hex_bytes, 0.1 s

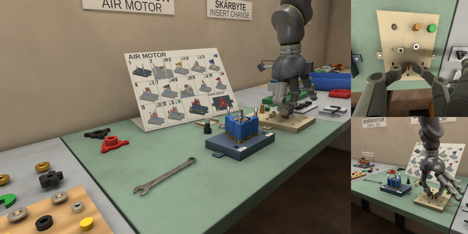R 357 198 677, 7 100 5, 79 -9 61, 13, tips 0 -19 176, 30 124 157, 0 17 178, -30 123 159. Base. Camera 250, -2 28 96, 100 7 0

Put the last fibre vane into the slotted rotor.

800800800800800800EDA8008197FF8008008008007EC800800800800800800800
